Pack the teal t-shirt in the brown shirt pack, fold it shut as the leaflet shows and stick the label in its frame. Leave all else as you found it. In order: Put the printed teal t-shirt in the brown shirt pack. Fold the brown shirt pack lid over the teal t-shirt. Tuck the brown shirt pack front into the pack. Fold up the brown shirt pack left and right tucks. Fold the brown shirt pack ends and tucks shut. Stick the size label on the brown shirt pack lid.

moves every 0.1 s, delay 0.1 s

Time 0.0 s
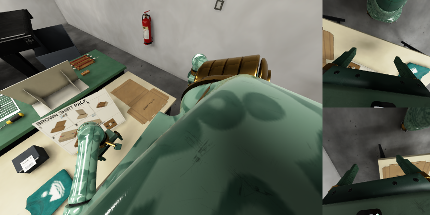C556 R555649396500600500446500416110e574583327 L433649287500600500446500416110e441604215 E442556

hold
E509499
E532496
E564492
E597488
E623485
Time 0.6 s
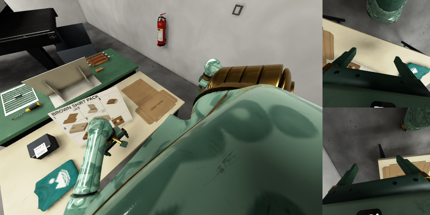C554 R589649379500600500429500429110e593583307 L446650299500600500429500430110e439605227 E454554

E637483
E638483
E624485
E597488
E561493
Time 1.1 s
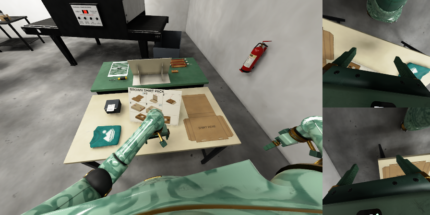C549 R661651285500600500400500490110e618585228 L500652315500600500400500491110e449607264 E494549

hold
hold
hold
hold
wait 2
R480493510501492499460 L484494513503501500490
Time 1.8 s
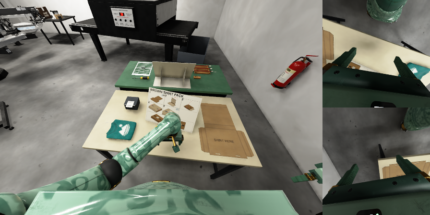C548 R666651267500600500400500501110e617585215 L509652314500600500400500502110e453607269 E500549

R461486521502484498460 L468488527506501500500
R452483525502481497460 L461485532507501499500
R452484526502481498460 L461485532507501499500
R453485525503481498460 L463485531508501500500
R454485525503481498471e499502501 L464485532508501500500
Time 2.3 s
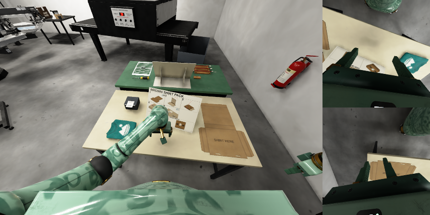C548 R646644279504600504404505472016e616585209 L493645328501599511400501504100e439606274 E500549

R453484525502481498500e501501507 L463486532507501500500
R452484526502481498500 L461486532507501500500
R452484526503481498500 L462485532508501499500
R452484526503481499500 L463485531508501499500
R453484526502481499500e508498525 L462485531508501500500
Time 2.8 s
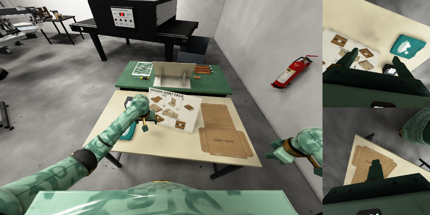C548 R620636293506599511420511441000e618585216 L473638346503597525400501506100e424602278 E500549

R453484526502481498500e506500529 L462486532507501500500
R453483526503481498500e505500533 L462486532507501500500
R452483526503481498500e502501536 L462485532508501500500
R453484526503481498500e497505539 L462485531508502500500
R453483526503481498500e491508542 L462484531508502499500
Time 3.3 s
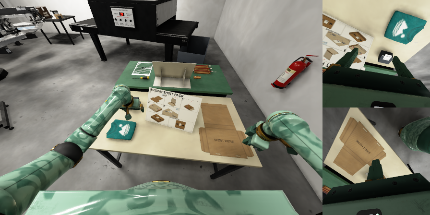C548 R595627307506598517445517418000e620585234 L453630363504592538400500508100e413595283 E500549

R452484526503481499500e485511543 L463486531508501499500
R452484526503481499500e481511544 L462485532508501500500
R452484526503481498500e478510544 L462485531508501500500
R453483526503481498500e474508544 L462485531508501499500
R453483525503481498500e472506542 L463486531508501499500
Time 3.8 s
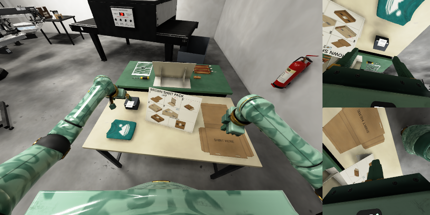C548 R570619321503597523478523405000e610590258 L432622381506586550401500511100e405588286 E500549

R456485523502483498500e472503538 L465486529507501500500
R473490514502489499500 L479491517
R491496504501496500500 L493496505502500500500
hold
hold
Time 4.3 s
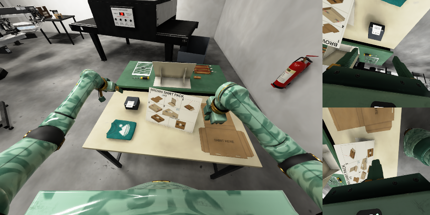C548 R556614329501597526499526403000e602591269 L421618391508582557401500513100e403584289 E500549

hold
hold
L499501500
L500500500
hold
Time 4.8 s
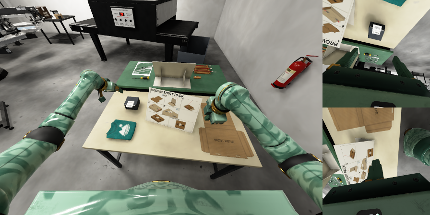C548 R556614329501597526498526403000e602591269 L421618391507582557401500513100e403584289 E500549

hold
hold
L500500500
R500502500e504498502 L500502499
R500506500e510495504 L500506499e499507500
R500511500e513496505 L500511500e500512500
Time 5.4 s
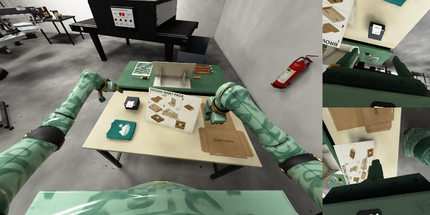C548 R556614329501597526498526403000e604589270 L421618391507582557401500513100e403584289 E500549

R500514500e512500505 L500515500e500517501
R500518500e511505505 L500520500e500521500
R500523500e509509503 L500523500e500523500
R500526500e508512502 L500526499e501524500
R500523500e506513502 L500524499e500523500
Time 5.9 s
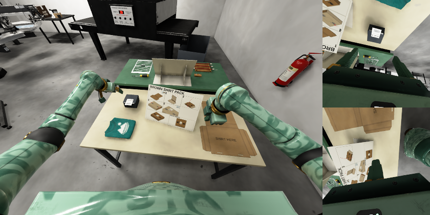C548 R556615328501597526498526403000e610583271 L421619390507582557401500512100e404586288 E500549

R500520499e505513503 L500521499e500522500
R500519499e505513503 L500519500e500521501
R500520500e504515503 L501520500e500522501
R500521500e504516503 L501520500e499522501
R500519500e504515503 L500520500e499522501
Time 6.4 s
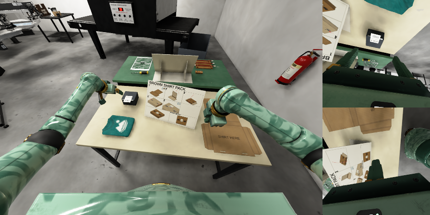C548 R556616327501597526498526403000e612580271 L421620389507582557401500512100e403587287 E500549

R500519499e504515503 L499519499e499521501
R499520499e503516503 L500520499e499522501
R500520500e503516503 L500520500e499522501
R500519500e503516503 L500519500e499522502
R500518500e503515503 L500518500e498521501
